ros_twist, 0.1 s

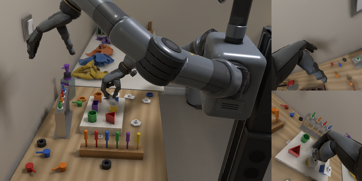R 516 -105 154, 0 0 -100, 99 13 0, 10, tips 17 32 123, 25 61 124, 6 57 125, -14 43 56. L 639 200 462, 0 0 -100, -94 -34 0, 96, tips 17 13 122, 29 -106 123, 6 -107 125, -18 -107 121. Base. Camera 278 961 764, 10 -88 -47, -99 -14 6

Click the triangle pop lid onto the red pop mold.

right_twist: {linear: {x: -0.050, y: 0.162, z: -0.070}, angular: {x: 0.00, y: -0.01, z: -0.37}}
right_gripper: {position: 0.000}
right_thumb: {thumb_x: 0.000, thumb_y: 0.000, thumb_z: 0.000}
right_index: {index_x: 0.000, index_y: 0.000, index_z: 0.000}
right_middle: {middle_x: 0.000, middle_y: 0.000, middle_z: 0.000}
right_ring: {ring_x: 0.000, ring_y: 0.000, ring_z: 0.000}
left_twist: {linear: {x: 0.000, y: 0.000, z: 0.000}, angular: {x: 0.00, y: 0.00, z: 0.00}}
left_gripper: {position: 0.096}
left_thumb: {thumb_x: 0.000, thumb_y: 0.000, thumb_z: 0.000}
left_index: {index_x: 0.000, index_y: 0.000, index_z: 0.000}
left_middle: {middle_x: 0.000, middle_y: 0.000, middle_z: 0.000}
left_ring: {ring_x: 0.000, ring_y: 0.000, ring_z: 0.000}
cmd_vel: {linear: {x: 0.000, y: 0.000}, angular: {z: 0.00}}
